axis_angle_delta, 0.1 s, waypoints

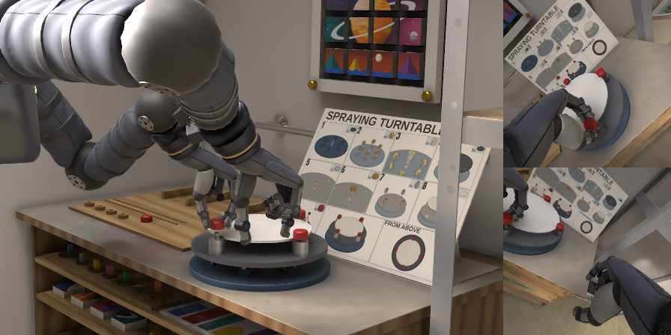R 429 -215 151, 0 0 -100, 97 25 0, 36, tips 15 12 124, 15 81 125, 6 43 75, -10 40 66, -22 39 59. L 434 26 110, 0 0 -100, -99 -17 0, 19, tips 15 -29 124, 24 -62 125, 6 -63 125, -10 -42 56, -22 -42 51. Base. Camera 5 -1280 461, 35 92 -18, 94 -35 1

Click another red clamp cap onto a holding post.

right position: 0.0 0.0 0.0; rotation: 0.73 -0.13 -0.67 0.6; gripper: 3.5; thumb: 0.0 0.0 0.0; index: 0.0 0.0 0.0; middle: 0.0 0.0 0.0; ring: 0.0 0.0 0.0; little: 0.1 -0.1 0.0
left position: -0.1 0.0 -1.1; gripper: 0.5; thumb: 0.1 -1.1 -0.3; index: -0.1 0.7 -0.2; middle: 0.0 0.5 -0.1; ring: 0.0 0.1 0.1; little: 0.0 0.0 0.0
base: 0.0 0.0 0.0
